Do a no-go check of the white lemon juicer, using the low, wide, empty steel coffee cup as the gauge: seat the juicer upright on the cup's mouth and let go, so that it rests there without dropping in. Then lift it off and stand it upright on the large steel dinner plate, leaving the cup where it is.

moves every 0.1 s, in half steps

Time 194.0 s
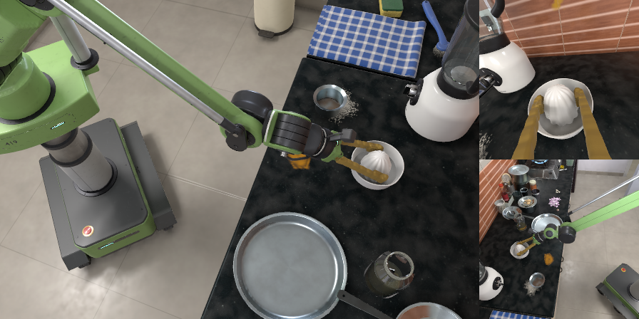C561 R574713364585553497497500400063e410602408

R468434588500490500500
R466448596500488500500
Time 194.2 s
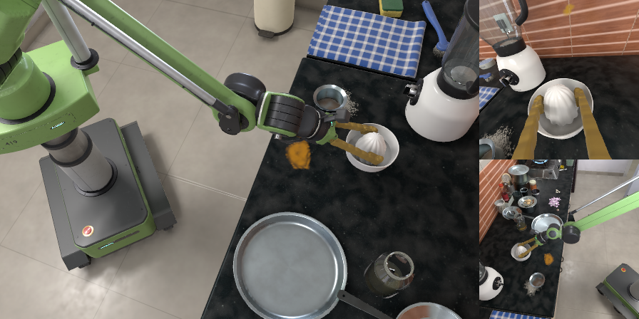C561 R570707374585553500501500400063e406596412

R465460603500486500500
R461476605500486500500
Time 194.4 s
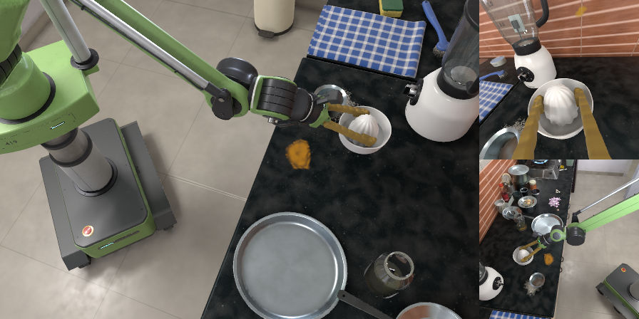C561 R567703384585553504505500400063e402591416

R461488608502486499500
R461496608502486499500
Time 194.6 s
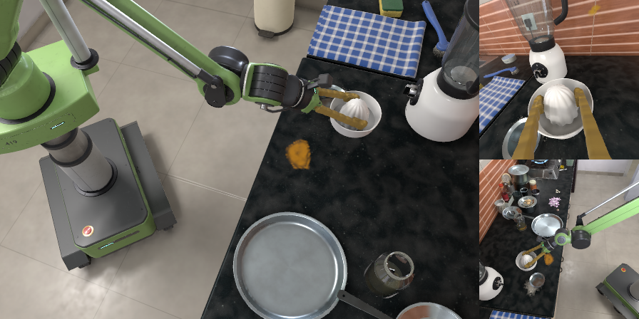C561 R562703395585552508510500400063e399588420

R462504607500488500500
R462510602500490500500
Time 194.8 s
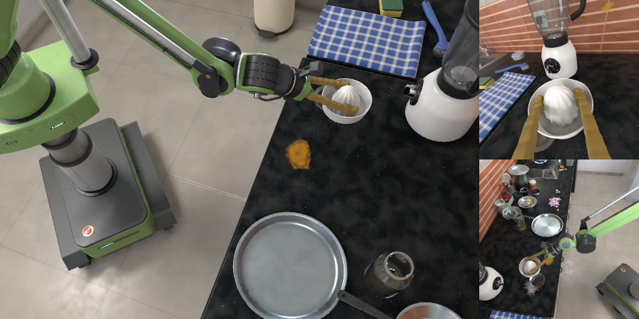C561 R558703406585552511514500401063e397586424

R466518593500492500500
R474522569501494502500
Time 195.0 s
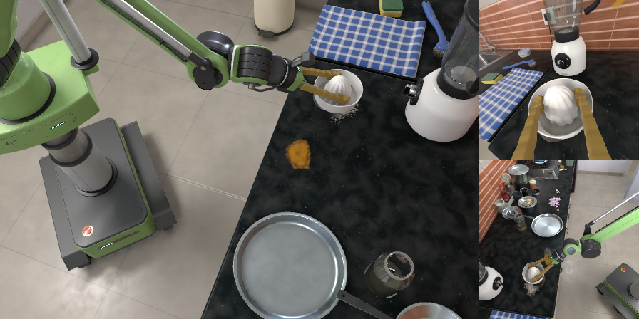C561 R555706415584552513516500401063e396584427

R483520544
R491512521
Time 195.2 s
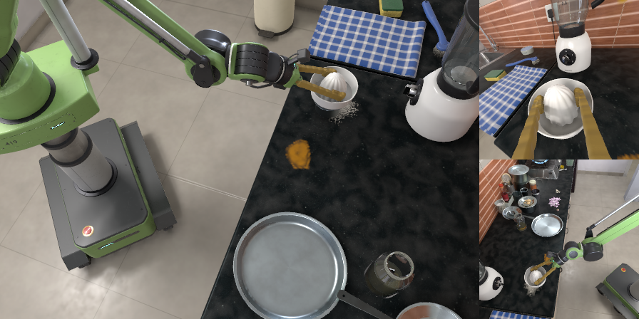C561 R554708419584552514517500401063e396584429

hold
hold
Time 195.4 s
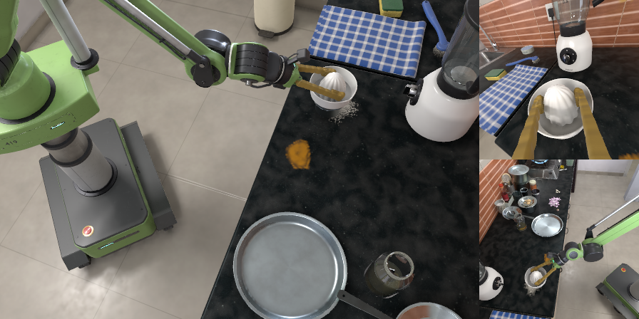C561 R554708419584553514517500401063e396585429

hold
R499500503
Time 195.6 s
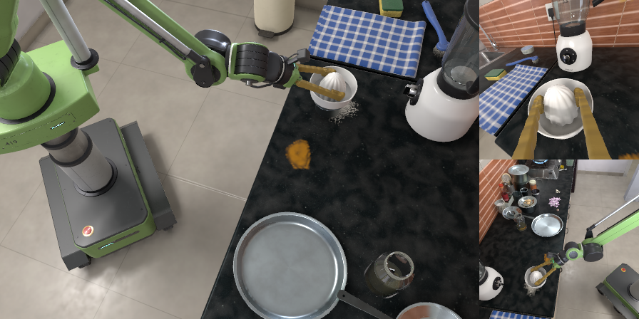C561 R554708419584553514517500401063e396585429

R499504503
R499508503
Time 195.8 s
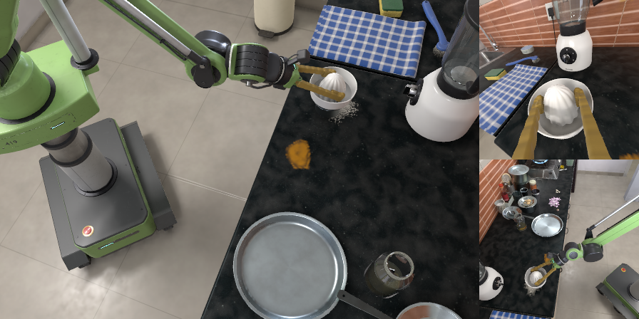C561 R554709419584553514517500401063e397585429

R499508503
R497508504
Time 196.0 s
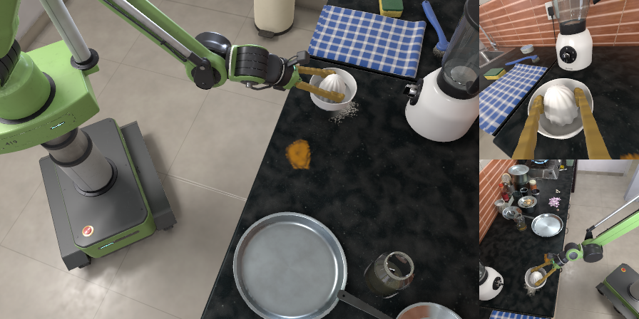C561 R554710419584553514517500401063e398585429

R497510504
R499510503
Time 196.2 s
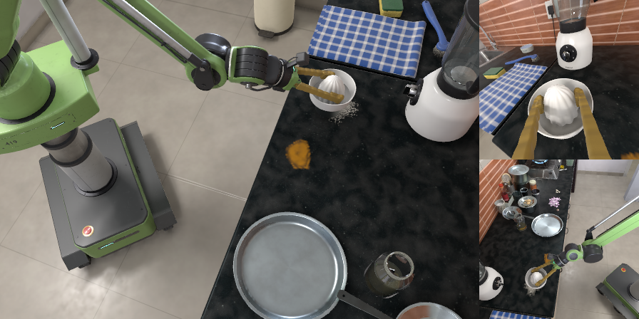C561 R554711419584552514517500401063e398586429

R501510502
R498510501
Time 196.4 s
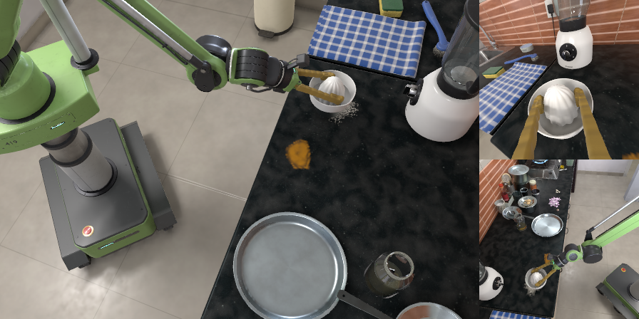C561 R554713419584552514517500401063e399587428

R498510501
R499498503
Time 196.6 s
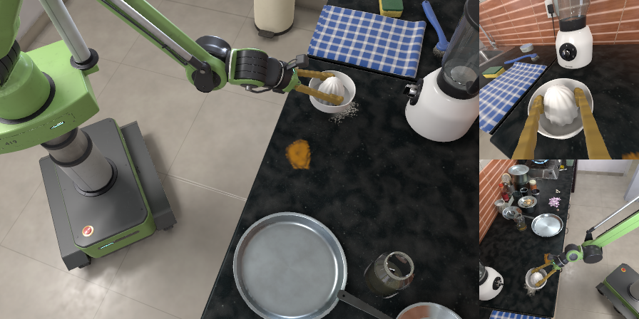C561 R554713419584552514517500401063e399587428

hold
hold
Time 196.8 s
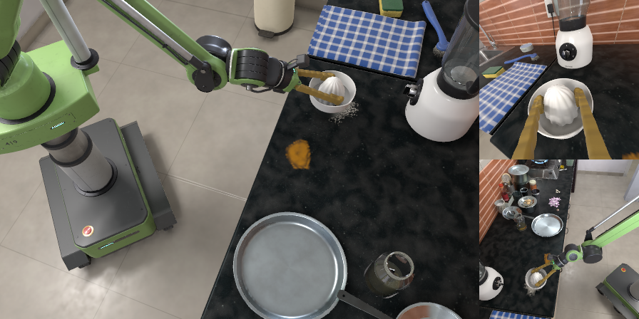C561 R554713419584553514517500401063e399587428

hold
hold
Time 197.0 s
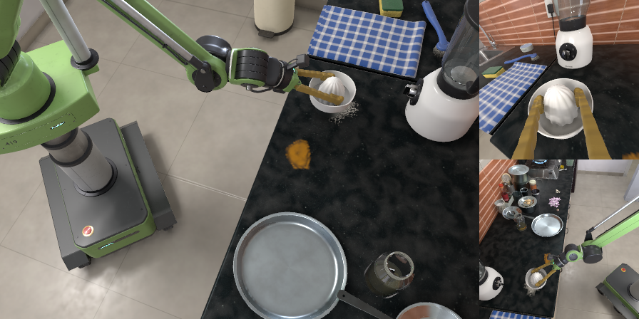C561 R554713419584553514517500401063e399587428

hold
R499498503500500500510
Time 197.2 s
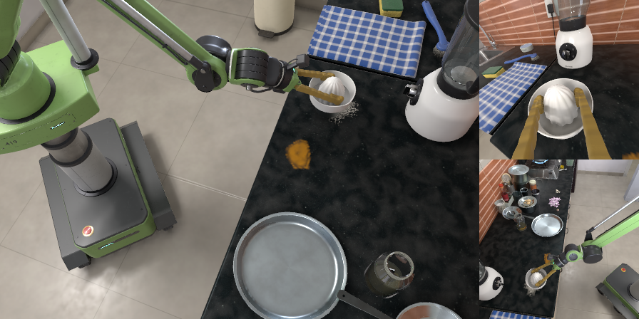C561 R554713419584553514517500401063e399587428

R498498501500500500508
hold
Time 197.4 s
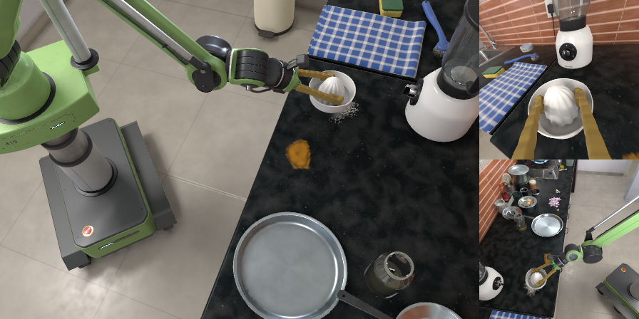C561 R554713419584552514517500401063e399587428

hold
R499498503
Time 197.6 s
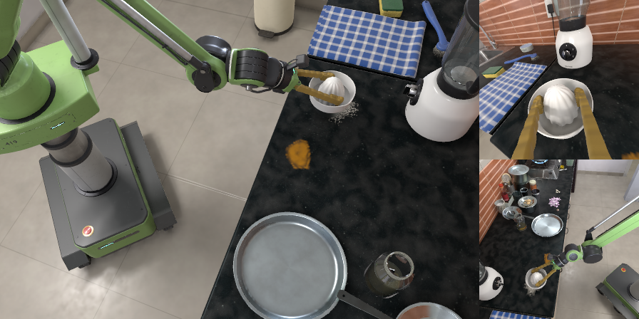C561 R554712419584552514517500401069e399587428

hold
R499496503
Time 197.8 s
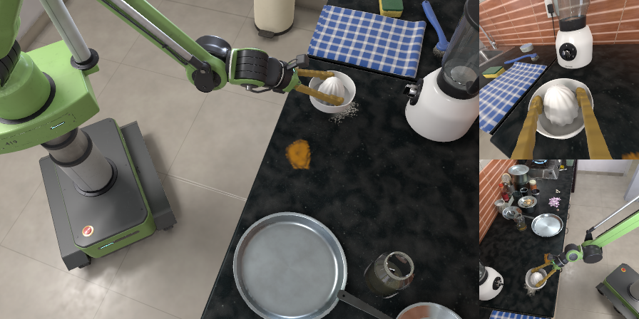C561 R554712419584553514517500401072e399587428

R496486502
R491474500
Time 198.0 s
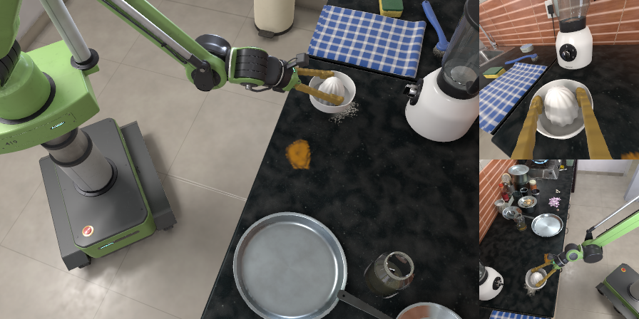C561 R553711419584553514517500401072e398586428

R484460500
R477452499
